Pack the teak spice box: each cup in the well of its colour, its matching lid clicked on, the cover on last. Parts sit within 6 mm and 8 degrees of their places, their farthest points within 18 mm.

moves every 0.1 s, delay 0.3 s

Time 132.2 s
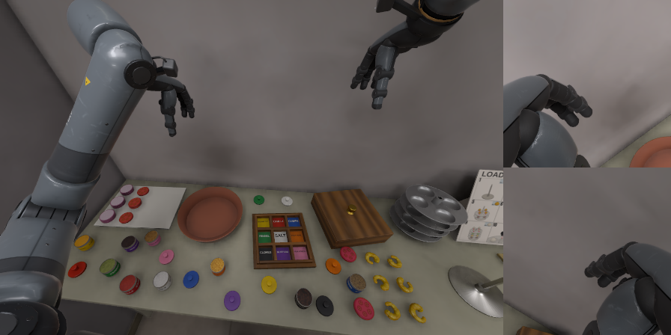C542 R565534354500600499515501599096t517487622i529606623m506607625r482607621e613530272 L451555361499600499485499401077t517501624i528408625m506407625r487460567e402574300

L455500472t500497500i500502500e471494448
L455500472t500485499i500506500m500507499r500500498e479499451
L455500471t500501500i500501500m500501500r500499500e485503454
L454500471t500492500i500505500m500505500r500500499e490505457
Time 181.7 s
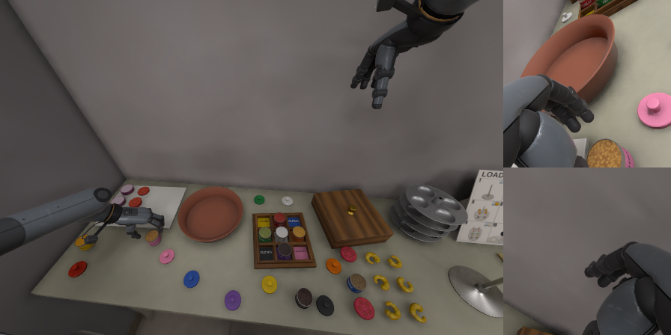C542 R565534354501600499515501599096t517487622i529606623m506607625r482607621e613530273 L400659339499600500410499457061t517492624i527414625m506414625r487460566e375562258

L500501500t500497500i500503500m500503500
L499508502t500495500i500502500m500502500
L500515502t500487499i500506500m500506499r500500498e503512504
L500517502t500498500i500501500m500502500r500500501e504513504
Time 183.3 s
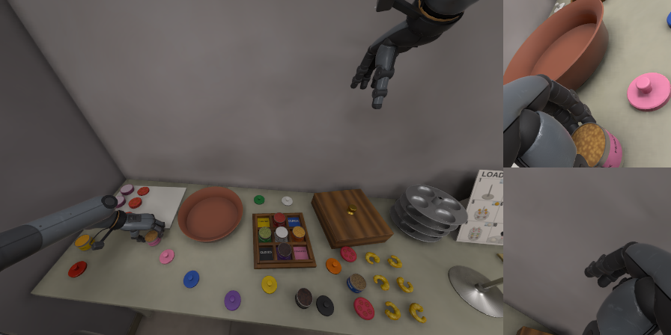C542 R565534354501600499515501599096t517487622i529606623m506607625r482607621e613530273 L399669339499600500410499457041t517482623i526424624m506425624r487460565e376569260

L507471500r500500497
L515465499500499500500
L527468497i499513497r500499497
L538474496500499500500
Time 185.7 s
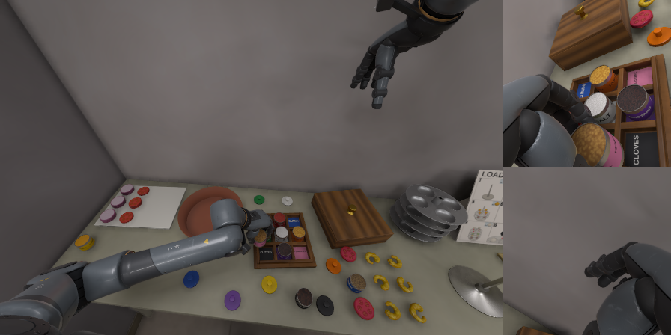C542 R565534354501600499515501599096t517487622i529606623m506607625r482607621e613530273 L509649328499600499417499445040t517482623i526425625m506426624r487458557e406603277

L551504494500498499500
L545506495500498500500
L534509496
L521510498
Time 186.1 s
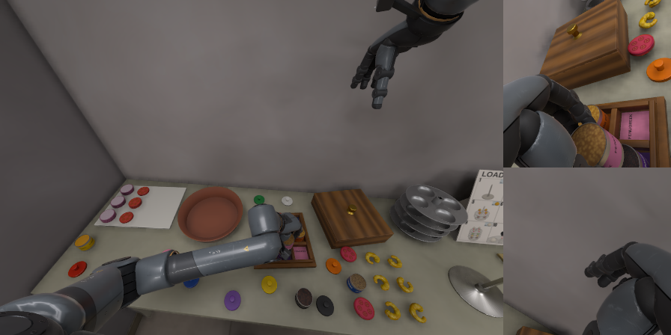C542 R565534354501600499515501599096t517487622i529606623m506607625r482607621e613530273 L533650326499600499418499442040t517482623i526425625m506426624r487458557e426611283

L509507499
hold
L499500500
hold
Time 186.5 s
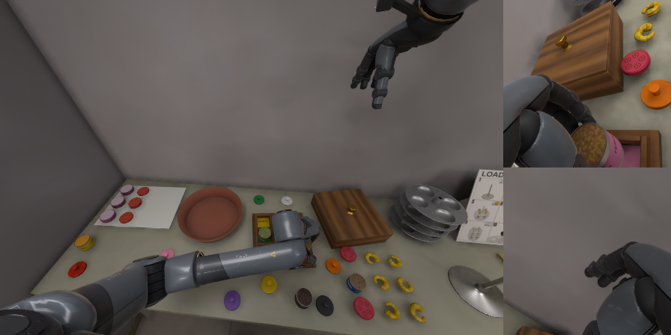C542 R565534354501600499515501599096t517487622i529606623m506607625r482607621e613530273 L546654325499600499419498441040t517482623i526425625m506426624r487458557e440613285

L500501500
L500509501
L500518501499500500500m500512497r500499499
L500522501
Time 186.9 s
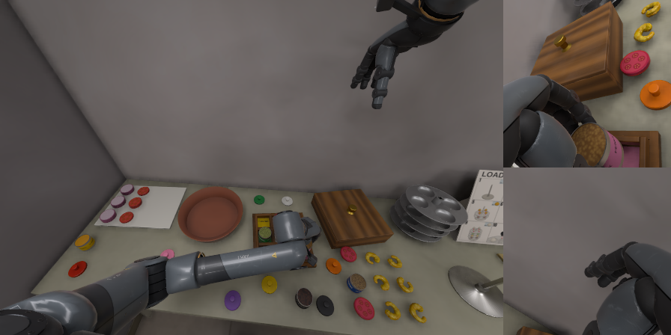C542 R565534354501600499515501599096t517487622i529606623m506607625r482607621e613530273 L546654325499600500419499441040t517482623i526425625m506426624r487458557e441613285

L500521500
L500517499
L500513499t502480496i499510499m500510498
L500508500t501493499i500503499m500503499
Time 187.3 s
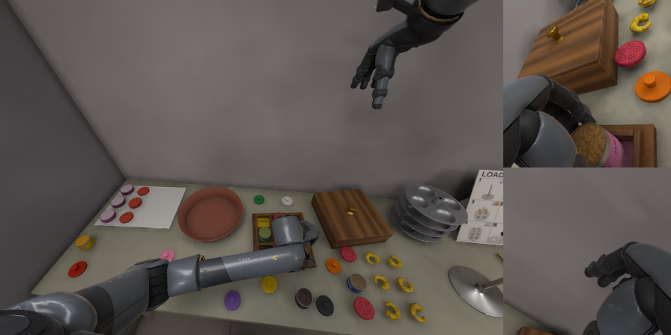C542 R565534354501600499515501599096t517487622i529606623m506607625r482607621e613530273 L546662325499600499419498441040t517482623i526425625m506426624r486457556e442613283

L500505500t500501500i500499500m500499500
Lt500501500i500499500
Lt500501500i500498500m500498500
Lt500502500i500498500m500498500
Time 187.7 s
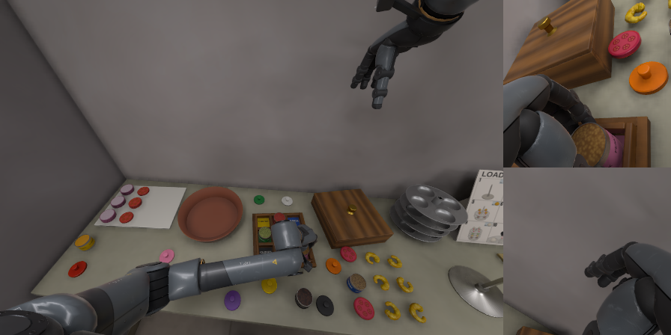C542 R565534354501600499515501599096t517487622i529606623m506607625r482607621e613530273 L546667325499600499419498441042t517483624i526424625m506425625r486457556e442614282

Lt500505500i501495500m500494500r500501502
Lr500501505
Lt500503500i500497500r500501505
L499498500r500501505
L500492500r500501505
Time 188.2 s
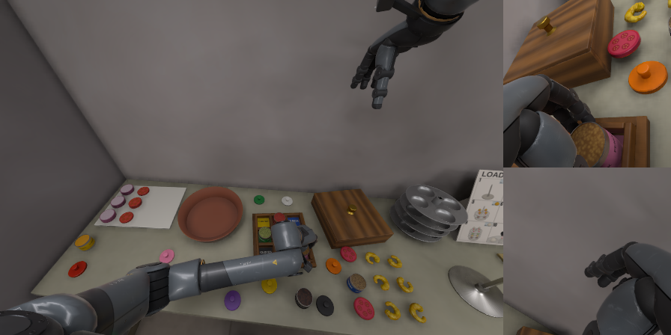C542 R565534354501600499515501599096t517487622i529606623m506607625r482607621e613530273 L546667325499600499419498441049t517486624i526421625m506422625r486457557e442614282

L501484500t500499500r500501505e498496506
L501477499
L499474497t500502500i500497500m500497500
L498478488t500504500i500496500m500496500
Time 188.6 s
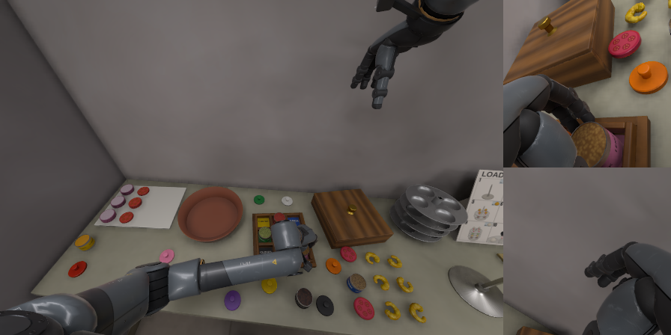C542 R565534354501600499515501599096t517487622i529606623m506607625r482607621e613530273 L546666325499600499419498441055t517489624i527418625m506418625r487459563e442614282

L496485478
L494492465
L494496456
L493500452501500500500
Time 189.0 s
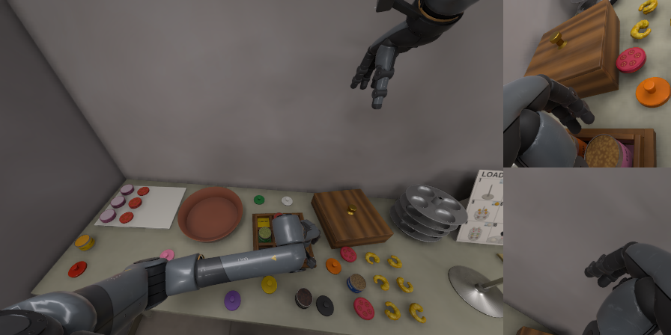C542 R565534354501600499515501599096t517487622i529606623m506607625r482607621e613530272 L546656323499600499419499441058t517490624i527416625m506416625r487459566e441613283

L493504452
L493510456e489507479
L495514462e491505482
L497516475e494503487
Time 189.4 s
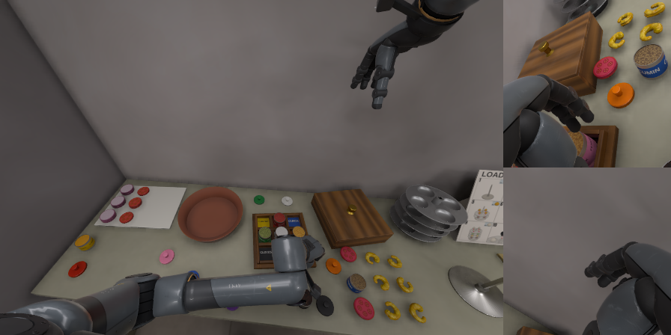C542 R565534354500600499515501599096t517487622i529606623m506607625r482607621e613530273 L543654305499600500419499441062t517492624i527414625m506414625r487459566e436617275

L498516487
L499510496
hold
hold
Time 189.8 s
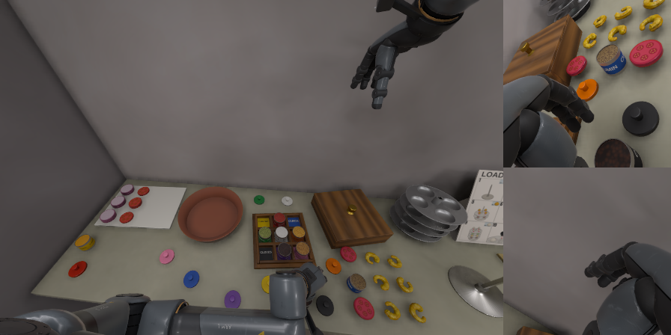C542 R565534354501600499515501599096t517487622i529606623m506607625r482607621e613530273 L541659289499600500419499441062t517492624i527414625m506414625r487459566e433620267

L500500500
L500501500t500497500i500503500m500503500
L500508500t500495500i500502500m500502500
L500515500t501487499i500506500m500506499r500500498
L500517500t500497500i500501500m500501500r500501500
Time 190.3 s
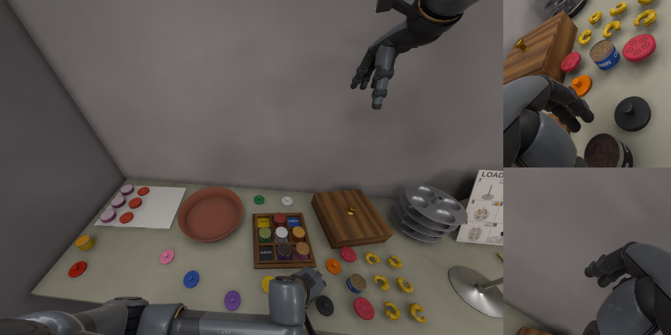C542 R565534354501600499515501599096t517487622i529606623m506607625r482607621e613530273 L541662288499600500419499441062t517492624i527414625m506414625r487459566e432620266

L500515500t500491499i500506499m500506499r500500498
L500510500t500489499i499508499m500507499r500500497
L499505500t501488499m500508499
Lt501487498i499508500m500508499r500500497
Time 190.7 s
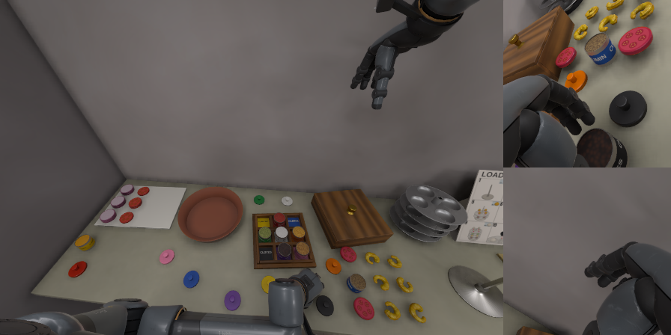C542 R565534354501600499515501599096t517487622i529606623m506607625r482607621e613530273 L541667288499600500419499441049t517484623i527419625m506419624r487460565e432620265

L499502500t501486498i499508500m500508499r500500497
Lt501485497i499509499m500509498r500499498
Lt501483497i499510499r500499498
L499501500t502482496m500510498
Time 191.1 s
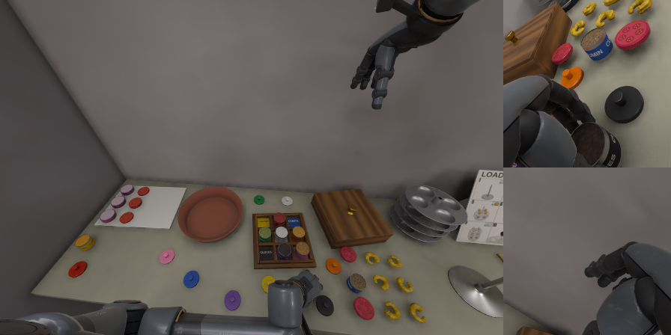C542 R565534354501600499515500599096t517487622i529606623m506607625r482607621e613530273 L541669288499600500419499441042t517481623i526422624m506422624r487460562e432620265

L499493500500500500500
L499484502t502480496i499511498m500511498r500499499
L496475506500499500500
L491472511500498500500t502478495i499512498m500512497r500499498
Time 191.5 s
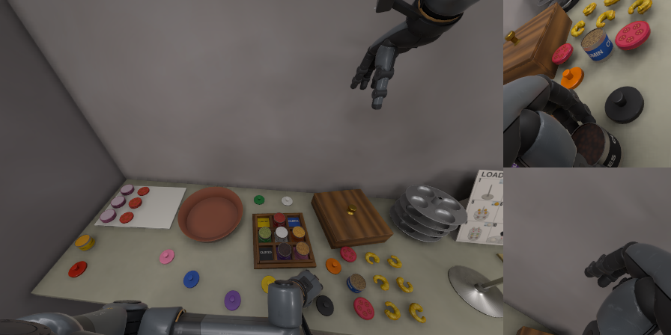C542 R565534354501600499515501599096t517487622i529606623m506607625r482607621e613530273 L541669288499600500419499441041t517480623i526423625m506423624r487459560e432620265

L485473518500498500500t502477494
L480477525500497500500t503476494i499512498m500512497e485492513
L475483532500496500500
L471488537500495500500
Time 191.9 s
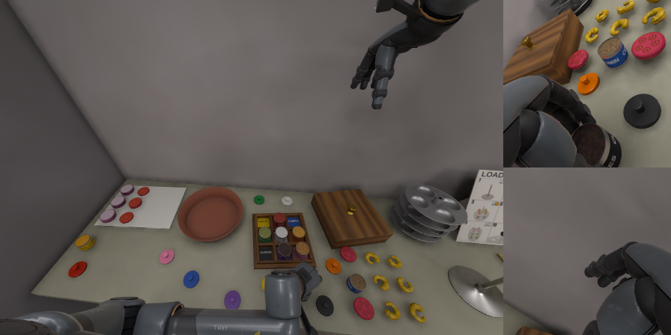C542 R565534354500600499515501599096t517487622i529606623m506607625r482607621e613530273 L538659292500600500420499440041t517481623i526424625m506423624r487458558e430620266

L469492539500495500500
L470495538500495500500
L472498536500496501500
L475501532501496501500
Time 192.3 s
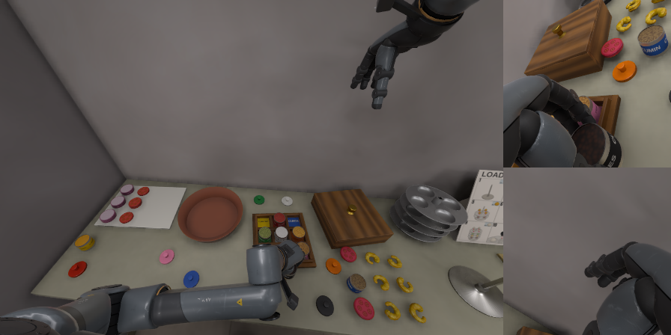C542 R565534354500600499515501599096t517487622i529606623m506607625r482607621e613530272 L527652306500600499424499435041t517480623i526424625m506423624r486457557e423616271

L481505523501497500500
L487507515500498500500
L494505507
hold
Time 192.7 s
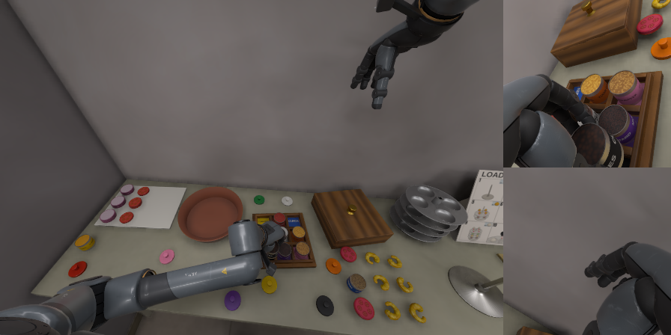C542 R565534354501600499515501599096t517487622i529606623m506607625r482607621e613530272 L515652321499600500429499430041t517480623i526424625m506423624r486457557e415611273

hold
hold
hold
hold
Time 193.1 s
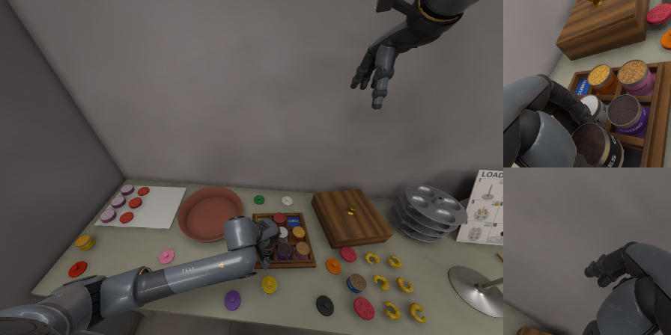C542 R565534354501600499515501599096t517487622i529606623m506607625r482607621e613530273 L513654324499600499429499429041t517480623i526424625m506423624r486457557e413610273

L499509499
L499518499
L500522499
L500521499
L500518499
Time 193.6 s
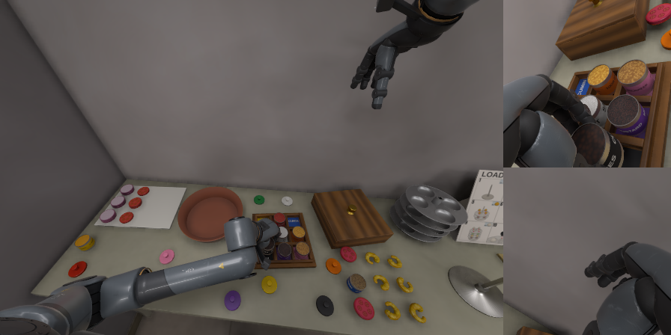C542 R565534354501600499515501599096t517487622i529606623m506607625r482607621e613530273 L513655323499600500429499429041t517480623i526424625m506423624r486457557e413610273

L500513500t502481496i499510499m500510498r500500499
L500508500t501494499i500503499m500503499e499499500
L500505500t500501500i500499500m500499500r500500501
Lt500501500i500499500m500499500r500500501
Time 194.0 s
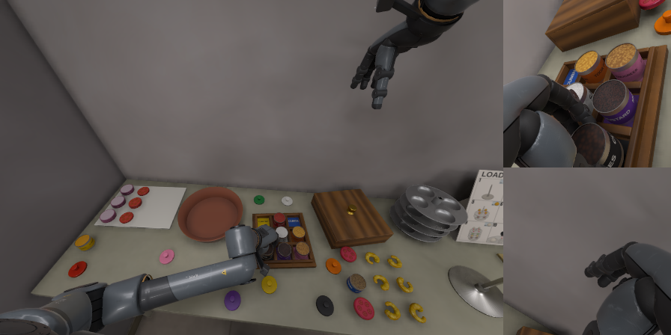C542 R565534354501600499515501599096t517487622i529606623m506607625r482607621e613530273 L513664323499600499429499429041t517480623i526424625m506423624r486457557e414612270

Lt500501500i500498500m500498500
Lt500502500i500498500m500498500
Lt500506500i500495500m500495500r500501501
Lt500506500i500496500m500496500r500501504
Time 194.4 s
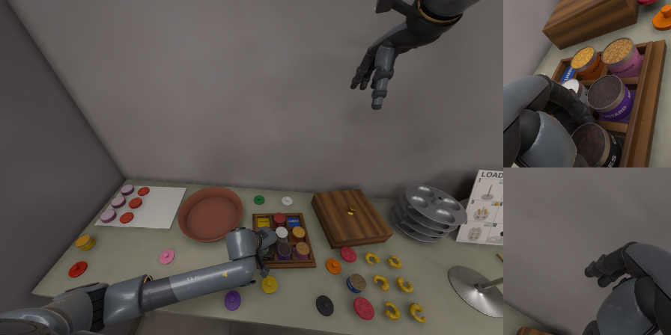C542 R565534354501600499515500599096t517487622i529606623m506607625r482607621e613530273 L513666323499600500429499429045t517483623i526422625m506422625r486457558e414612270

Lt500504500i500498500m500498500r500501505
L500498500t500501500r500501506
L500490500m500501500r500501505
L499482500
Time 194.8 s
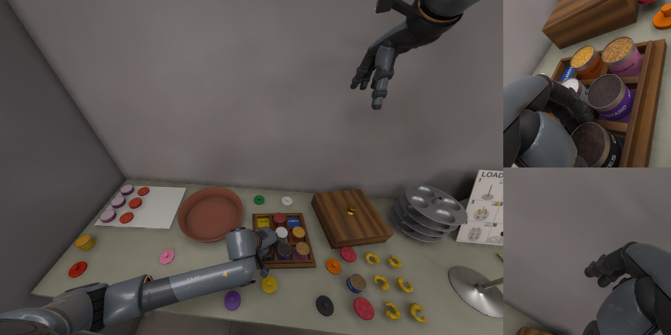C542 R565534354501600499515501599096t517487622i529606623m506607625r482607621e613530272 L513667323499600500429499429054t517488623i527418625m506417624r487458560e414612270

L497476500500499500500
L492475501500498500500t500503500i500498500m500497500r500500501
L479481501500496500500t500504500i500497500m500496500
L465489502500493500500i500497500
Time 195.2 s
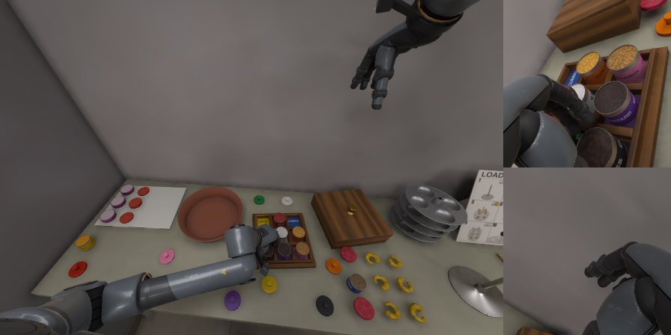C542 R565534354501600499515501599096t517487622i529606623m506607625r482607621e613530273 L512661323499600500429499429054t517489623i527418625m506418624r487460566e413611271

L453495502500490500500
L447497502500489500500e465482476
L446499503500489500500e466478476
L446500503500489500500
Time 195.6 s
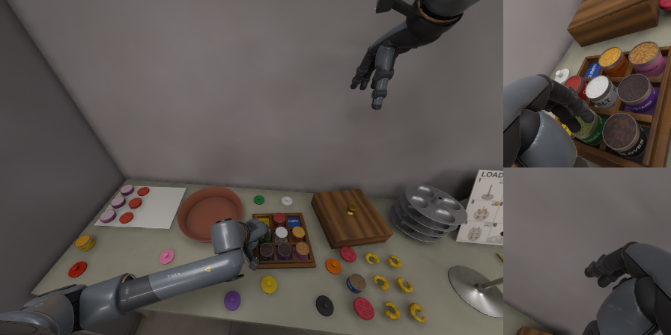C542 R565534354500600499515501599096t517487622i529606623m506607625r482607621e613530272 L501654324500600500436500424061t517492623i527415625m506414624r487460566e406608268

L446501503500488500500
L446501503500488501500
L446500503500488501500
L445500503500488500500
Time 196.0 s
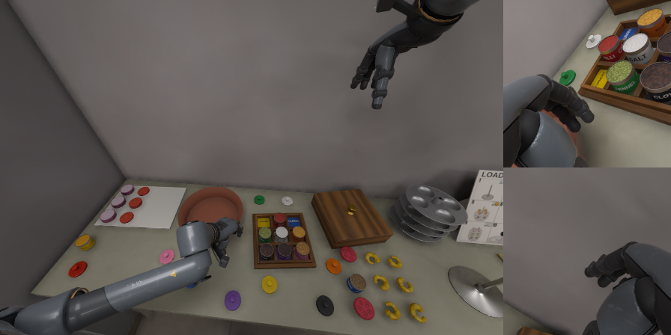C542 R565534354500600499515501599096t517487622i529606623m506607625r482607621e613530273 L478653325500600500449500414061t517492623i527415625m506414624r487460567e392599257

L445501503500489500500e482468480
L446501503500489501500
L446500503500488501500
L446500503500488501500
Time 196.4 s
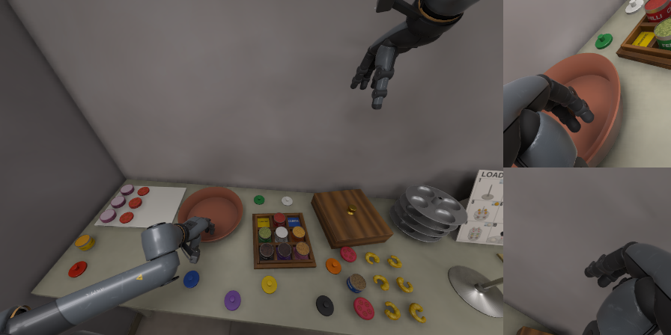C542 R565534354500600499515501599096t517487622i529606623m506607625r482607621e613530273 L454653327500600500466500406061t517492623i527415625m506414624r487460567e382587245

L446500503500489500500
L445501503500489500500
L445501503500488501500
L446500503500488501500
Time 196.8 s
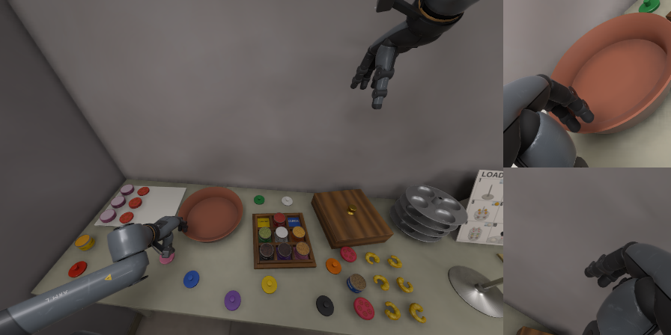C542 R565534354500600499515501599096t517487622i529606623m506607625r482607621e613530273 L430653328500600500482499402061t517492623i527415625m506414624r487460567e376575237

L445500503500488501500e498485493
L446500503500488500500e498486495
L446500503500489500500
L446500503500489501500
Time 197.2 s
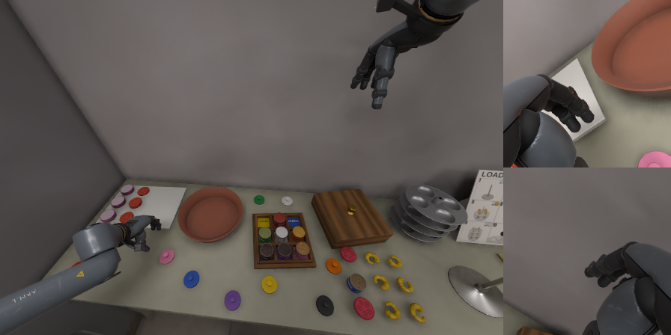C542 R565534354500600499515501599096t517487622i529606623m506607625r482607621e613530273 L406653330500600500500500400061t517492623i527415625m506414624r487460567e375568231

L446500504500488501500
L445500503500488500500
L446500503500489500500
L445501503500489501500
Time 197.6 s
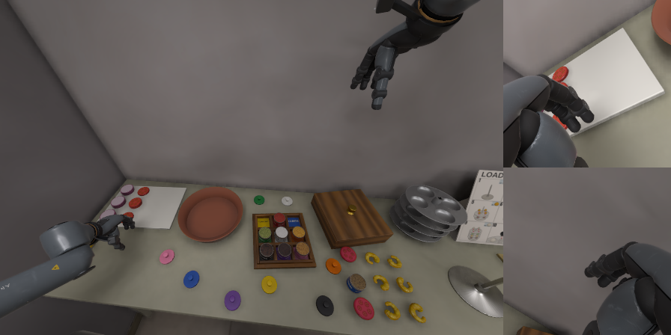C542 R565534354501600499515501599096t517487622i529606623m506607625r482607621e613530273 L382653331500600500517500401061t517492623i527415625m506414624r487460567e374562229

L446503503500488501500e498497512
L447505503500488501500
L450508503500489501500
L456512503500491500500
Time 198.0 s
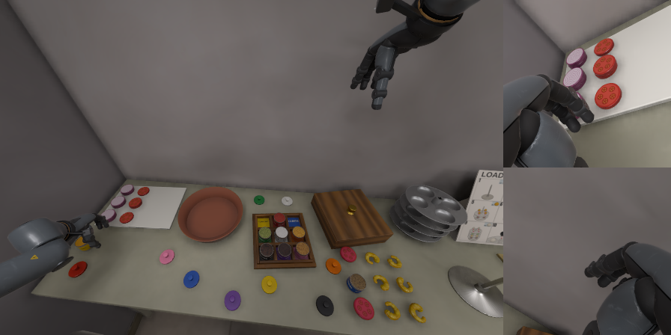C542 R565534354501600499515500599096t517487622i529606623m506607625r482607621e613530273 L358653333500600500534500406061t517492623i527415625m506414624r487460567e373560232

L469515502500494500500
L483514501500496501500
L494510500
hold
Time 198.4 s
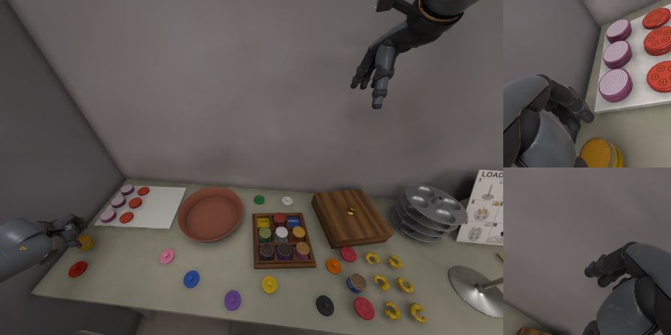C542 R565534354501600499515500599096t517487622i529606623m506607625r482607621e613530273 L338657334500600500548500412061t517492623i527415625m506414624r487460567e373561239

hold
L500499499
L500501499t500497500i500503500m500503500
L500508500t500495500i500502500m500502500
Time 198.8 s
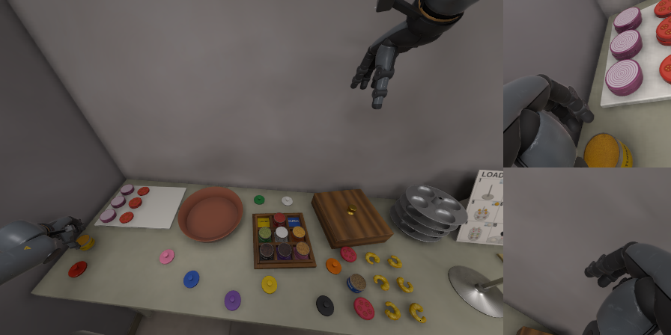C542 R565534354501600499515501599096t517487622i529606623m506607625r482607621e613530273 L335661334499600500550500413061t517492623i527415625m506414624r487460567e374566241

L501514500t501486500i500506500m500506500r500500498
L500516500t500497500i500501500m500501500r500501500
L500514500t500491499i500506499m500505499r500500498
L500510500t500502500i500502500m500502500r500500501
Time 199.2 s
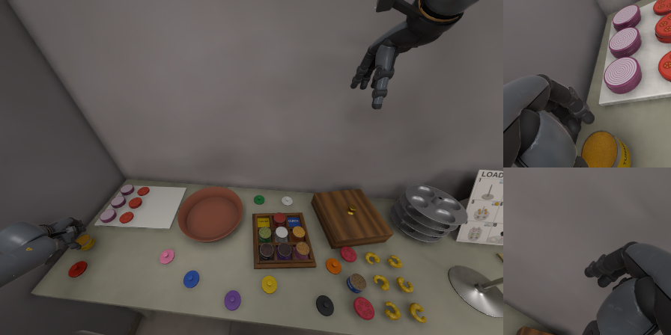C542 R565534354501600499515501599096t517487622i529606623m506607625r482607621e613530273 L335663334499600500550500413056t517489623i527417625m506416624r487460566e374567241

L500505500t500502500i500505500m500505500
Li500500501m500504500
Li500499500m500505500
Lm500505500
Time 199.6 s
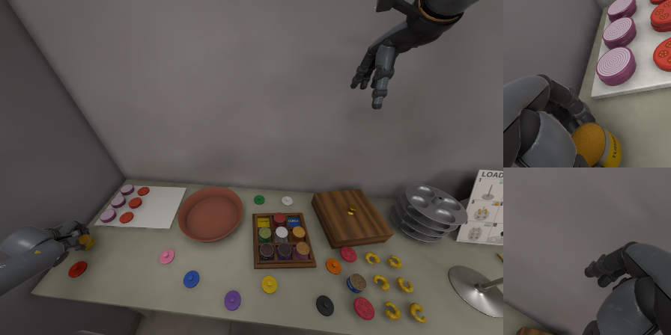C542 R565534354501600499515501599096t517487622i529606623m506607625r482607621e613530273 L335668334499600500550500413046t517483623i526421624m506421624r487460566e375573242

Lt500497500i500502500m500501500
Lt501487499i499508500m500504499r500500498
Lt501477496i499512498m500508497r500500497
L500499500t502474494i499512497m500512496
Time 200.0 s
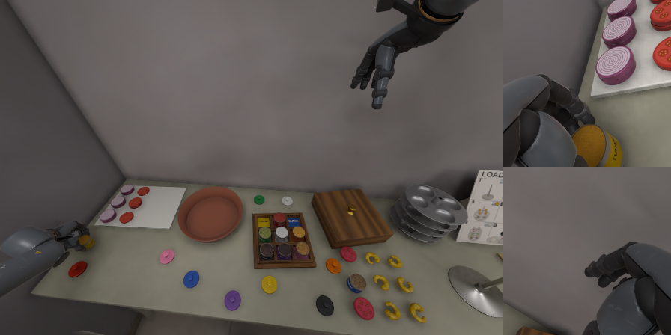C542 R565534354501600499515501599096t517487622i529606623m506607625r482607621e613530273 L335668334499600500550500413046t517486623i526421625m506425625r487460566e376573242

L500491500r500500497
L502481500t502474494i499513498m500514496r500500497
L509471501500502500500
L518466502500503500500r500500497
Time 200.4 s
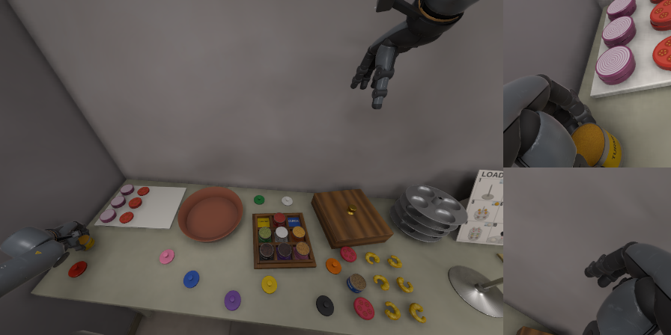C542 R565534354501600499515501599096t517487622i529606623m506607625r482607621e613530273 L335668334499600499550500413041t517482623i526425624m506425624r487460564e376573242

L528469504500505500500
L536476505500507500500
L543482506500509499500r500499498
L548487506500509499500e499489497
